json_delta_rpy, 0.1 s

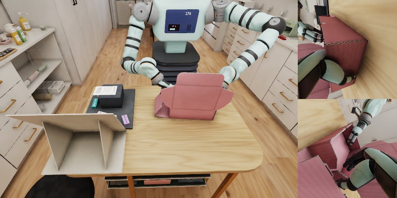R 493 -97 62, 40 5 -91, 10 99 10, 32, tips 13 15 104, 18 59 105, 3 59 105. L 516 114 21, 67 2 -75, 1 100 3, 6, tips 14 -32 104, 18 -50 104, 3 -51 104. Base. Camera 1079 -215 565, -77 2 -64, 3 100 0

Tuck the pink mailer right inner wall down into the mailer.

{"right": {"position": {"x": -1.9, "y": -12.0, "z": 14.7}, "rotation": {"roll": 0.2, "pitch": 4.6, "yaw": 0.4}, "grip": 0.54, "thumb": {"thumb_x": -0.2, "thumb_y": 1.3, "thumb_z": -0.2}, "index": {"index_x": 0.0, "index_y": 3.8, "index_z": -0.1}, "middle": {"middle_x": 0.0, "middle_y": 3.2, "middle_z": 0.0}}, "left": {"grip": 0.00}}
